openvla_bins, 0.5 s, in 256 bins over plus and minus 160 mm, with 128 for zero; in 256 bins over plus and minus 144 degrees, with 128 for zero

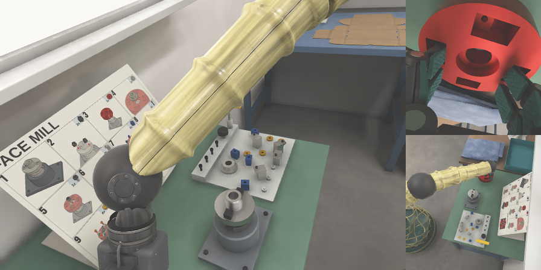R -90 283 374, 3 99 15, 97 1 -23, 73. Base. Camera 522, -14 -78 -61

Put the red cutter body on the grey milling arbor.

149 59 115 126 117 119 144 128 128 128
